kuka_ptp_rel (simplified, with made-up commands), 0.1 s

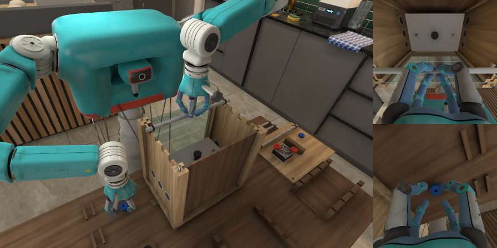R joints 69 49 -80 110 74 -77 -123, 408 -179 14, 0 0 -100, -95 -32 0, 42, tips 0 -28 123, 27 0 123, 0 28 123, -27 0 123. L joints 121 45 -93 107 -60 75 37, 380 69 272, 0 0 -100, 73 -68 0, 12, tips 0 13 121, 13 0 121, 0 -12 121, -13 0 121. Torso joints 377. Base. Camera 769 -221 650, -61 43 -66, 52 85 7

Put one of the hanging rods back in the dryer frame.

R: PTP_REL {A1 -0.01, A2 0.00, A3 0.00, A4 -0.04, A5 0.01, A6 0.02, A7 -0.05}
R: GRIP(42.2)
L: PTP_REL {A1 -0.44, A2 -0.29, A3 -0.29, A4 0.25, A5 -0.58, A6 -0.57, A7 0.34}
L: GRIP(0.2)
